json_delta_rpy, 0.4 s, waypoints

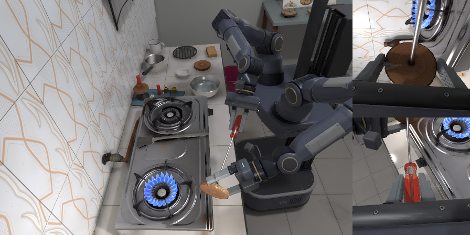R 375 352 270, 35 60 -72, 86 -50 0, 25. L 485 549 227, 93 6 -35, -35 1 -94, 92. Base. Camera 569 955 932, 1 -73 -69, -99 8 -11

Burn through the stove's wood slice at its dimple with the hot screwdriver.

{"right": {"position": {"x": 1.8, "y": 1.2, "z": -0.6}, "rotation": {"roll": 0.1, "pitch": -0.1, "yaw": -0.1}, "grip": 0.00}, "left": {"position": {"x": -0.6, "y": -3.3, "z": 0.8}, "rotation": {"roll": -0.2, "pitch": -0.1, "yaw": -0.5}, "grip": 0.75}, "base": {"forward": -0.1, "left": 0.0, "turn_left": 0.0}}
